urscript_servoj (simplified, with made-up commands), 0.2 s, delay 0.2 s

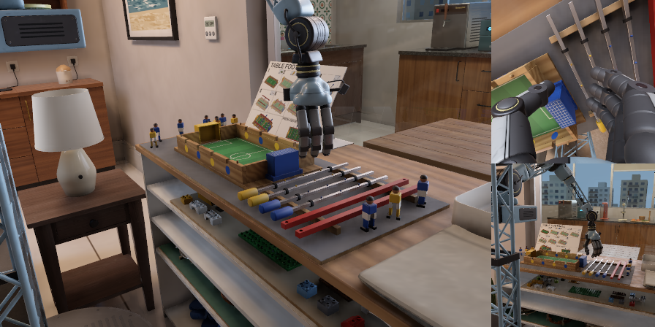R joints -2 63 -32 101 58 31 47, 684 -267 108, 0 -5 -100, -41 -91 5, 57, tips 0 -44 176, 30 36 178, 0 37 178, -30 36 178. Torso joints 730. Base. Camera 53 -1098 420, 44 84 -32, 88 -48 -6
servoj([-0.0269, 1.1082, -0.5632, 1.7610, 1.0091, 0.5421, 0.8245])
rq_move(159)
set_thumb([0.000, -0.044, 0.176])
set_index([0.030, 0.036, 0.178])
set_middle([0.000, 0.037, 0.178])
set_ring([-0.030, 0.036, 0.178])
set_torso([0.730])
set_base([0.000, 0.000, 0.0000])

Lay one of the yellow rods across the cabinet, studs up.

servoj([0.0641, 1.1418, -0.4444, 1.7030, 0.8830, 0.4475, 0.4371])
rq_move(217)
set_thumb([0.000, -0.025, 0.176])
set_index([0.030, 0.019, 0.178])
set_middle([0.000, 0.019, 0.178])
set_ring([-0.030, 0.023, 0.178])
set_base([0.000, 0.000, 0.0001])
